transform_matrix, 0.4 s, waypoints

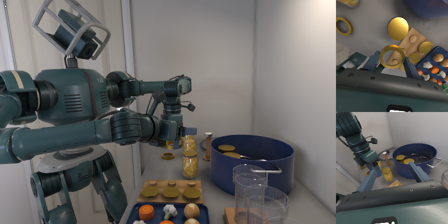R 516 61 244, -3 97 -23, 100 3 0, 90. L 402 178 146, -1 -1 -100, 79 -62 0, 65. Base. Camera 853 -400 392, -62 76 -17, 78 63 -4
right matrix: -0.007 0.999 -0.033 0.516 0.235 0.034 0.971 0.061 0.972 -0.001 -0.235 0.244; gripper: 0.090
left matrix: 0.616 0.787 -0.008 0.402 0.787 -0.617 -0.013 0.178 -0.015 0.001 -1.000 0.146; gripper: 0.065
base: 0.000 0.000 0.000

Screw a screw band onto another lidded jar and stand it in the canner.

left matrix: 0.002 1.000 -0.010 0.439 1.000 -0.003 -0.015 0.191 -0.015 -0.010 -1.000 0.159; gripper: 0.056
